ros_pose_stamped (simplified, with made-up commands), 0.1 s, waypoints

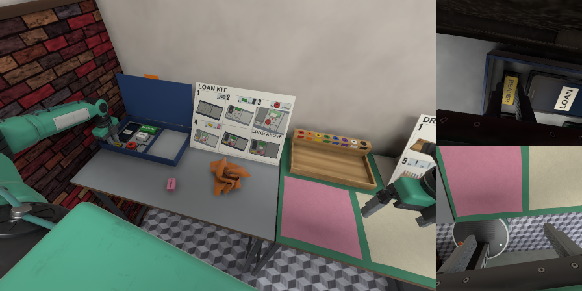R 452 -274 233, 1 0 -100, 22 -98 0, 110. L 492 735 23, -1 0 -100, 99 13 -1, 19. Base. Head 24 46. Camera 127 33 658, 63 28 -73, 40 -92 0
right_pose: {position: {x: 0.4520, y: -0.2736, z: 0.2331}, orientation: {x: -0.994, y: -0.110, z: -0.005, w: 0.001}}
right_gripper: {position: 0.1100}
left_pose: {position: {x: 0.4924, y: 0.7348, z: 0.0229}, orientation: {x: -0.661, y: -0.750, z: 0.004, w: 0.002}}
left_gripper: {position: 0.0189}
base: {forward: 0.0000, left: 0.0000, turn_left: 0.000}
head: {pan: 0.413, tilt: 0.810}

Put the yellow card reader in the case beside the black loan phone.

right_pose: {position: {x: 0.4520, y: -0.2738, z: 0.2327}, orientation: {x: -0.994, y: -0.107, z: -0.002, w: 0.003}}
left_pose: {position: {x: 0.4921, y: 0.7354, z: 0.0234}, orientation: {x: -0.660, y: -0.751, z: 0.002, w: 0.002}}
left_gripper: {position: 0.0000}
base: {forward: -0.0002, left: 0.0003, turn_left: 0.000}
